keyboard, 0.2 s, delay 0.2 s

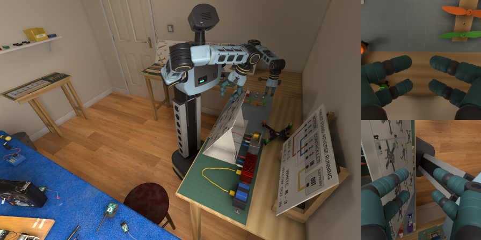R 215 461 777, -32 94 15, -84 -35 42, 32, tips 18 -24 131, 19 25 131, -19 24 131, -19 -25 131. L 571 649 1035, 0 100 0, 47 0 88, 19, tips 19 18 109, 19 -18 109, -19 -18 109, -19 18 109. Base. Camera 800, -5 62 78, 100 8 0

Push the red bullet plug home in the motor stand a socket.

esc
